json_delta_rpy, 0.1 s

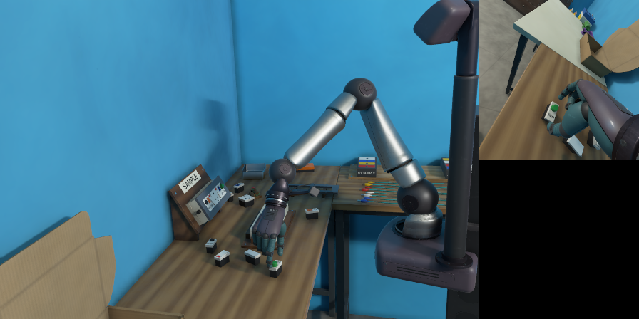R 366 342 853, 0 0 -100, -5 100 0, 38, tips 15 10 124, 15 83 125, 6 44 75, -10 40 66, -21 39 59. Base. Camera -152 1365 1465, 49 -83 -28, -87 -49 -7

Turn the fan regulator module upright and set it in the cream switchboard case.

{"arm": {"position": {"x": 0.2, "y": 0.4, "z": -1.8}, "grip": 0.40}}
